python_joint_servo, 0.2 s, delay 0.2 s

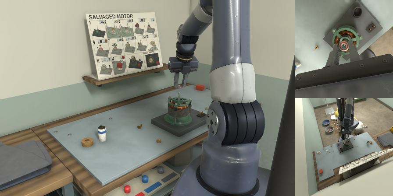R joints 51 22 95 1 47 -3, 348 -354 204, 19 -21 -96, -76 -65 -1, 24. Torso joints 534. Base. Camera -21 579 514, 46 -82 -35, -87 -49 0
arm.servo_j([0.896, 0.381, 1.663, 0.023, 0.813, -0.052])
arm.gripper.move(0.024)
torso.move(0.534)
base.move(0.000, 0.000, 0.000)

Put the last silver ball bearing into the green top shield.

arm.servo_j([0.893, 0.409, 1.695, 0.023, 0.754, -0.050])
arm.gripper.move(0.000)
